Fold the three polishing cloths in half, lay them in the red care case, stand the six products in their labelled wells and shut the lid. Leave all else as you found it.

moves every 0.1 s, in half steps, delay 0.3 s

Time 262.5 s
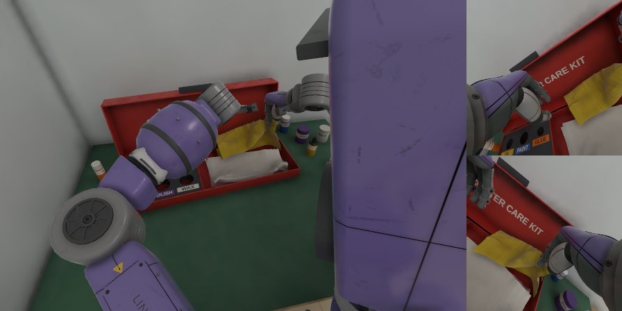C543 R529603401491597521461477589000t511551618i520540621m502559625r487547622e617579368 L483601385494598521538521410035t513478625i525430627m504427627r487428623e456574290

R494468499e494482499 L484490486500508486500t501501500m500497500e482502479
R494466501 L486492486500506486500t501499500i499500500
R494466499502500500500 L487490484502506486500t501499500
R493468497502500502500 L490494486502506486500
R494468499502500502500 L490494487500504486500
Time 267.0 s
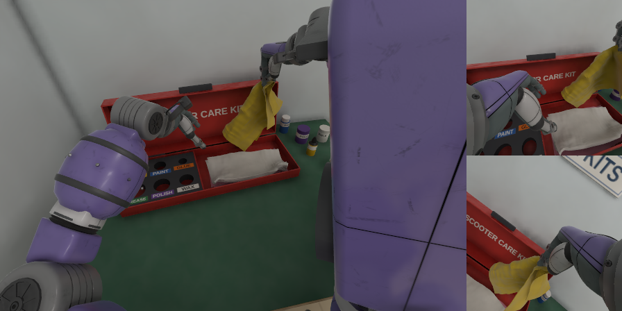C543 R522569398487595528462469587000t511551618i520540621m502559625r487547622e605566368 L477595373550584523533506406068t515495624i521412625m504412625r488412622e441586272

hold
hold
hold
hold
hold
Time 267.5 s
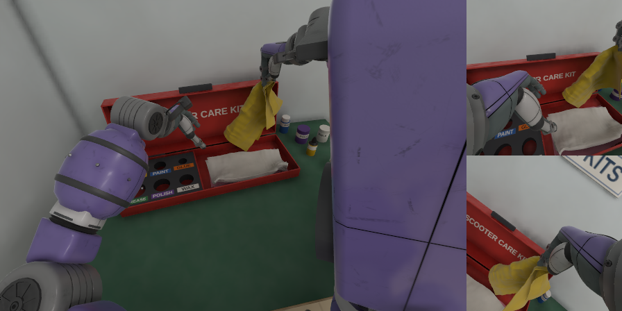C543 R522569398487595528462469587000t511551618i520540621m502559625r487547622e605566368 L477595373550584523533506406068t515495624i521412625m504412625r488412622e441586272

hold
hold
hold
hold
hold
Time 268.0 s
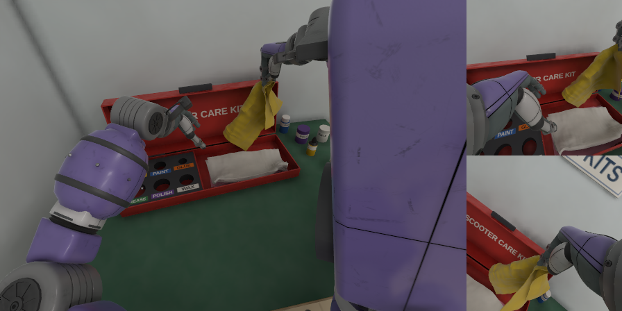C543 R522569398487595528462469587000t511551618i520540621m502559625r487547622e605566368 L477595373550584523533506406068t515495624i521412625m504412625r488412622e441586272

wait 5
R502494500 L500500500499500496500
R502488498 L500502500499502494500
R503480495 L502504502501502492500
R503476493502500500500 L504504501502502489500
R505474493 L504504501502502488500
R505476491 L504504501502502488500
R504478489 L507504503502502488500
R506478485502500500500 L507506503502502486500
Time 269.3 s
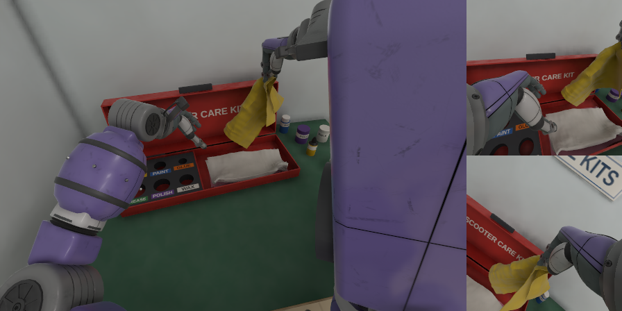C543 R522566397487595529462468587000t511551618i520540621m502559625r487547622e604564368 L477596373555581522532505405068t515495624i521412625m504412625r488412622e441588272

R507482483 L509506505502502486500e500508498
R509486480502500502500 L509504505502502486500e500508500
R509488480 L509504507502502488500
R509488478 L511506506502502488500
R509490478 L511504506502500489500
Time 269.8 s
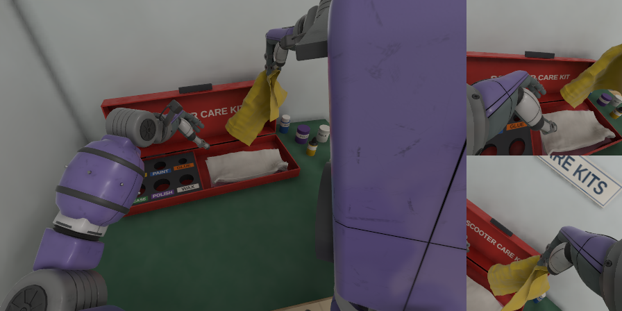C543 R524560394487595530462467586000t511551618i520540621m502559625r487547622e604561367 L480597374565573522531502405068t515495624i521412625m504412625r488412622e441592272

R508492476 L511504506500500490500
R509496478 L511502506501502492500
R507496479502500500500 L511502506503502491500
R505498483 L509504507
R504498489 L507502505501500496500
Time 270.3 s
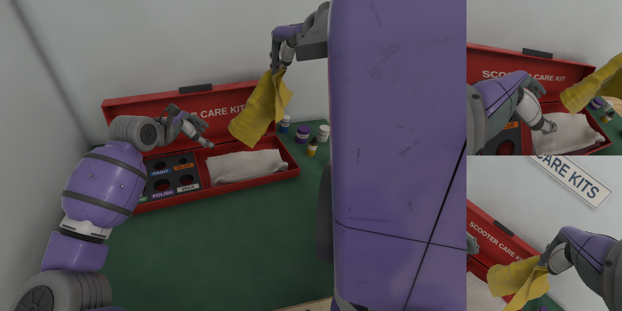C543 R526557389487594531462466586000t511551618i520540621m502559625r487547622e605560366 L482598375572566523530501405068t515495624i521412625m504412625r488412622e441595272

R503500495
L500500500
hold
hold
hold
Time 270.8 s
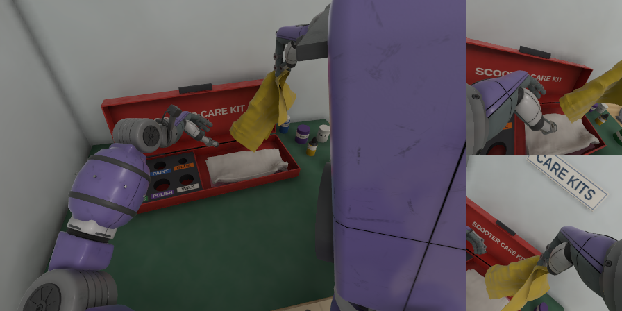C543 R527557385487594532462466586000t511551618i520540621m502559625r487547622e605559366 L485598377575562523529500404068t515495624i521412625m504412625r488412622e442597273

hold
hold
hold
hold
hold
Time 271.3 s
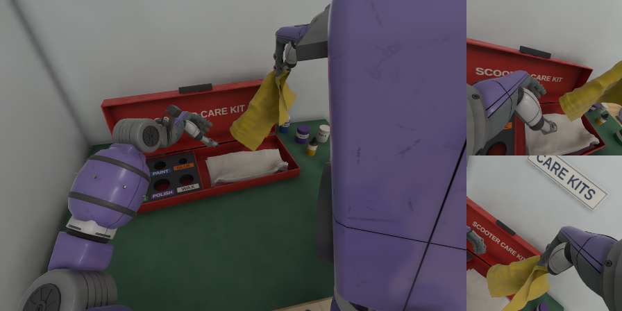C543 R527557385487594532462466586000t511551618i520540621m502559625r487547622e605559366 L485598377575562523529500404068t515495624i521412625m504412625r488412622e442597273

hold
hold
hold
hold
hold
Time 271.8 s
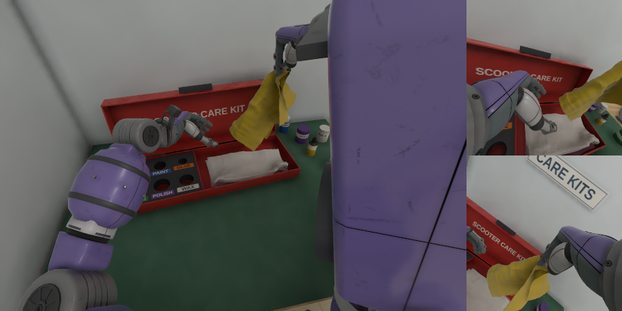C543 R527557385487594532462466586000t511551618i520540621m502559625r487547622e605559366 L485598377575562523529500404068t515495624i521412625m504412625r488412622e442597273

hold
L501498506496504501500t500504500i500496500m500495500r500495500
L504494513494506501500t500505500i500495500
R500500500 L508488521490510502500
L510486523488512502500
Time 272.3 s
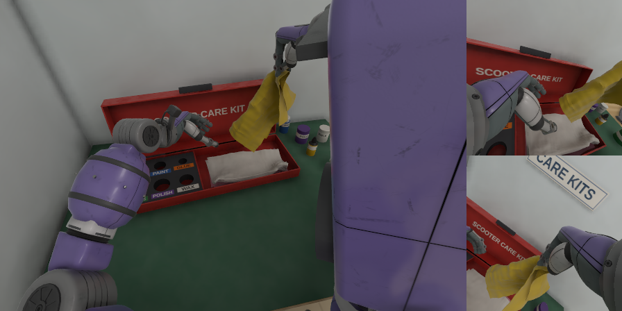C543 R527557385487594532462466586000t511551618i520540621m502559625r487547622e605559366 L485598377575562523529500404068t515495624i521412625m504412625r488412622e442597273

L512484524488512502500
L512488526488512500500
L512490526486514500500
L514490526486514502500
L516490526487514504500
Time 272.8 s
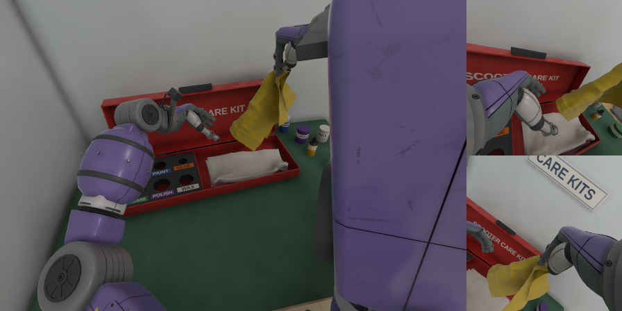C543 R527557385487594532462466586000t511551618i520540621m502559625r487547622e605559366 L486596381576564512521493403077t515499624i521407625m504407625r488407622e448592283

L518492523488514502500
L520496521490510502500
L521498519492508501500
L523500516494506503500
L526502512
